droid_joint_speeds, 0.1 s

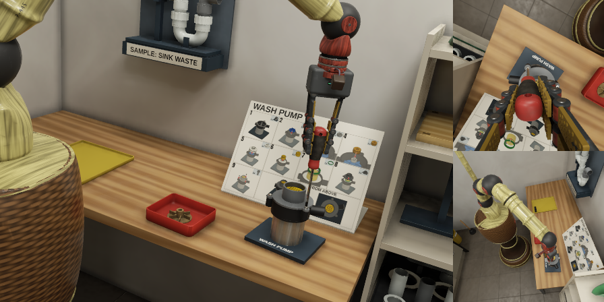R joints 53 31 22 67 0 60 -77, 454 -560 295, -1 0 -100, -41 91 0, 30. Torso joints 309. Base. Camera -635 -738 666, 88 32 -36, 38 -92 11

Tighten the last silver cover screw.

[0.03, -0.06, 0.04, 0.06, 0.09, -0.10, 2.08, 0.84, 0.000, 0.000, 0.000, 0.00]
